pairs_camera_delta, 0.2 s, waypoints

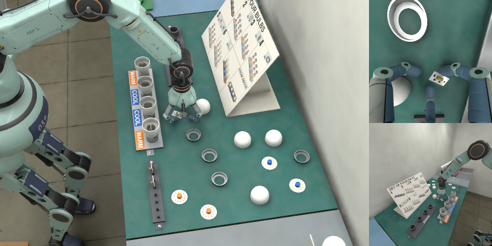R -6 -23 1632, 2 62 78, -90 -32 28, 41, tips 0 -29 132, 25 15 132, -25 14 132. Base. Camera 1265, -2 -62 -78

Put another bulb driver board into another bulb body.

position x=+0 y=+0 z=+0 grip=-13 thumb thumb_x=+0 thumb_y=+6 thumb_z=+0 index index_x=-7 index_y=-4 index_z=+0 middle middle_x=+4 middle_y=-2 middle_z=+0
